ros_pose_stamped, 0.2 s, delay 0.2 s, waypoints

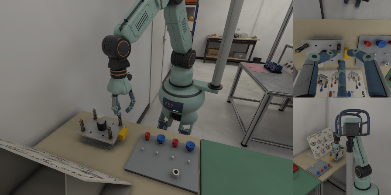R 478 -64 138, 0 1 -100, 26 96 1, 29, tips 0 -23 146, 20 11 147, -19 11 146. Base. Camera 839 289 469, -74 -47 -48, -55 84 2
pose: {position: {x: 0.4780, y: -0.0635, z: 0.1378}, orientation: {x: -0.133, y: -0.991, z: -0.003, w: 0.001}}
gripper: {position: 0.0293}
thumb: {thumb_x: 0.0000, thumb_y: -0.0228, thumb_z: 0.1463}
index: {index_x: 0.0198, index_y: 0.0113, index_z: 0.1466}
middle: {middle_x: -0.0192, middle_y: 0.0114, middle_z: 0.1464}
base: {forward: 0.0000, left: 0.0000, turn_left: 0.000}

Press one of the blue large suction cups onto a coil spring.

pose: {position: {x: 0.4561, y: 0.0200, z: 0.1260}, orientation: {x: -0.136, y: -0.991, z: -0.005, w: 0.000}}
gripper: {position: 0.0457}
thumb: {thumb_x: 0.0000, thumb_y: -0.0307, thumb_z: 0.1467}
index: {index_x: 0.0269, index_y: 0.0155, index_z: 0.1468}
middle: {middle_x: -0.0265, middle_y: 0.0159, middle_z: 0.1470}
base: {forward: 0.0002, left: -0.0004, turn_left: 0.000}
